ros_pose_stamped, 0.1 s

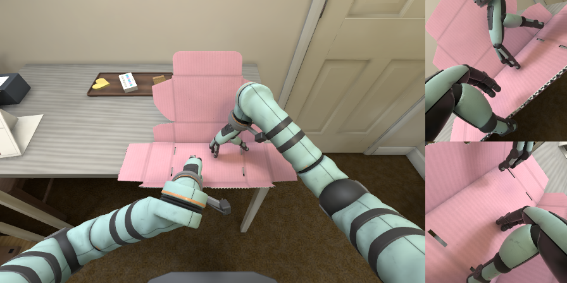R 506 -57 829, 1 -29 -96, -2 96 -29, 81, tips 13 -10 103, 18 89 104, 2 88 106. L 402 41 856, 20 0 -98, -98 -2 -20, 48, tips 11 -7 105, 17 -68 105, 4 -67 105. Base. Head 0 43. Camera 152 0 1334, 62 0 -79, 0 -100 0
right_pose: {position: {x: 0.5061, y: -0.0567, z: 0.8294}, orientation: {x: -0.010, y: 0.989, z: -0.146, w: 0.006}}
right_gripper: {position: 0.0806}
right_thumb: {thumb_x: 0.0134, thumb_y: -0.0103, thumb_z: 0.1033}
right_index: {index_x: 0.0181, index_y: 0.0892, index_z: 0.1042}
right_middle: {middle_x: 0.0020, middle_y: 0.0884, middle_z: 0.1058}
left_pose: {position: {x: 0.4020, y: 0.0414, z: 0.8555}, orientation: {x: -0.711, y: 0.696, z: -0.070, w: 0.070}}
left_gripper: {position: 0.0481}
left_thumb: {thumb_x: 0.0113, thumb_y: -0.0068, thumb_z: 0.1045}
left_index: {index_x: 0.0174, index_y: -0.0676, index_z: 0.1053}
left_middle: {middle_x: 0.0036, middle_y: -0.0675, middle_z: 0.1052}
base: {forward: 0.0000, left: 0.0000, turn_left: 0.000}
head: {pan: -0.002, tilt: 0.753}

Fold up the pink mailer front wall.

right_pose: {position: {x: 0.5057, y: -0.0584, z: 0.8226}, orientation: {x: -0.012, y: 0.987, z: -0.158, w: 0.001}}
right_thumb: {thumb_x: 0.0133, thumb_y: -0.0106, thumb_z: 0.1037}
right_index: {index_x: 0.0181, index_y: 0.0892, index_z: 0.1043}
right_middle: {middle_x: 0.0050, middle_y: 0.0964, middle_z: 0.1048}
left_pose: {position: {x: 0.4188, y: 0.0412, z: 0.8597}, orientation: {x: -0.715, y: 0.699, z: -0.016, w: 0.012}}
left_gripper: {position: 0.0290}
left_thumb: {thumb_x: 0.0143, thumb_y: -0.0198, thumb_z: 0.1045}
left_index: {index_x: 0.0174, index_y: -0.0677, index_z: 0.1053}
left_middle: {middle_x: 0.0036, middle_y: -0.0672, middle_z: 0.1049}
base: {forward: 0.0002, left: 0.0001, turn_left: 0.000}
